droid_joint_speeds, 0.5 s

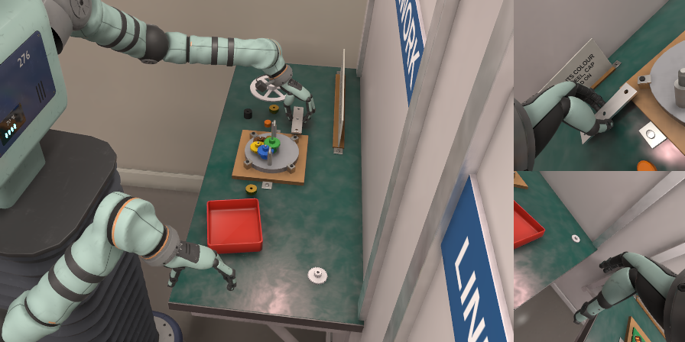R joints 17 14 -22 126 49 -118 58, 408 -114 163, 0 0 -100, 96 26 0, 81, tips 13 -10 103, 18 89 104, 3 90 105. L joints 12 45 5 66 74 -58 0, 467 534 28, 1 -10 -99, -99 -10 0, 23, tips 13 -22 104, 20 -58 105, 6 -57 106. Torso joints 334. Base. Camera 614 -592 928, -16 70 -70, 97 23 1

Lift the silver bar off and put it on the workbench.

[0.00, 0.00, 0.00, 0.00, 0.00, 0.00, 0.00, 0.00, 0.000, 0.000, 0.000, 0.000, 0.000, 0.000, 0.000, 0.000, 0.000, 0.02, -0.03, -0.01, -0.09, 0.02, 0.04, -0.09, 0.90, -0.001, 0.005, 0.002, 0.000, 0.000, 0.000, -0.001, -0.003, 0.000, 0.000, 0.000, 0.000, 0.000]
